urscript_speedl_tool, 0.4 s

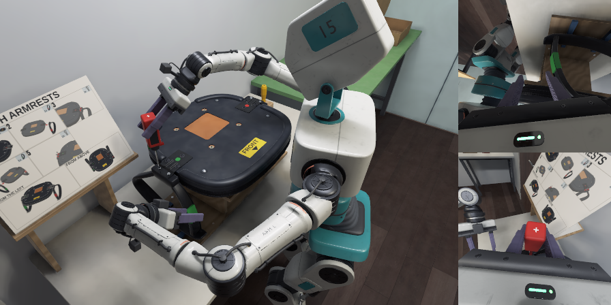R -278 588 784, -68 65 -33, -44 -1 90, 42. L -145 815 629, 54 66 52, -82 28 50, 60. Base. Camera 1057, -2 66 75, 100 3 0

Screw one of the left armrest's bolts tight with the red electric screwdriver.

speedl(in_tool([0.000, 0.000, 0.000, 0.00, 0.00, 0.00]), a=5) # right
rq_move(192) # right
speedl(in_tool([0.000, 0.000, 0.000, 0.00, 0.00, 0.00]), a=5) # left
rq_move(135) # left
set_base([0.000, 0.000, 0.000])
